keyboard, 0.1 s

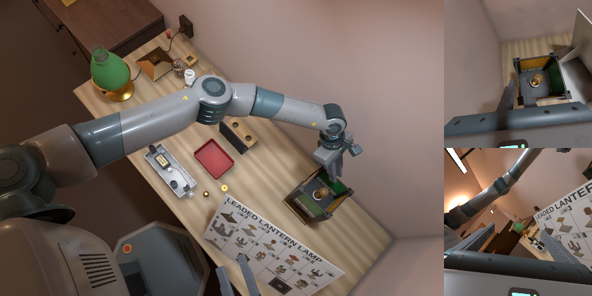R 55 834 -36, -34 -5 94, 47 86 21, 128. L 411 898 236, 35 85 -39, -74 0 -67, 18. Base. Camera 1927, 3 94 35, 100 -3 0

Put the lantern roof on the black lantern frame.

L> a10 r7 w11 q3
